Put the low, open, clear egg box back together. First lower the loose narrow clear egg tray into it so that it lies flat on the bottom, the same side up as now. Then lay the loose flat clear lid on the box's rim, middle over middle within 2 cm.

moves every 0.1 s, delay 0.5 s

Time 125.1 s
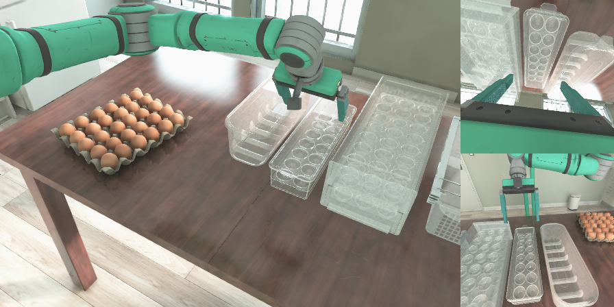C540 R554633447529582549414500551128e449588459

hold
hold
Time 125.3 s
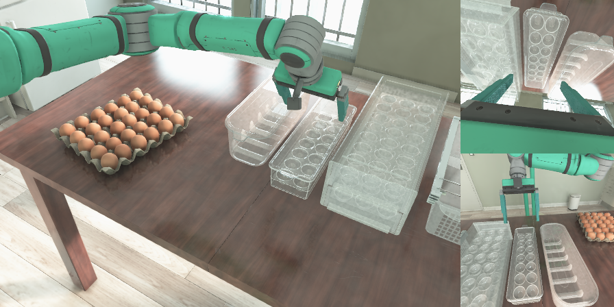C540 R554633447529582549414500551128e449589459

hold
hold
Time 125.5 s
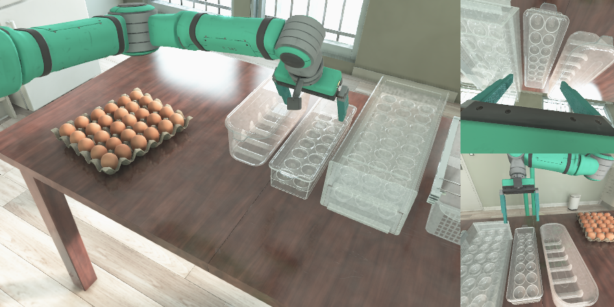C540 R554633447529582549414500551128e449589459

hold
hold
